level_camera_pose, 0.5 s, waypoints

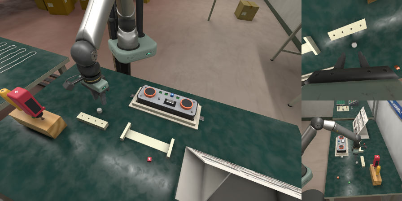R -195 472 401, 0 100 0, -83 0 56, 40. Base. Camera 550, 5 76 65, 100 -6 0
R451618350500600500417500556040 B500500500

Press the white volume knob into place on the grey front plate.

R447627349500600500417500556040
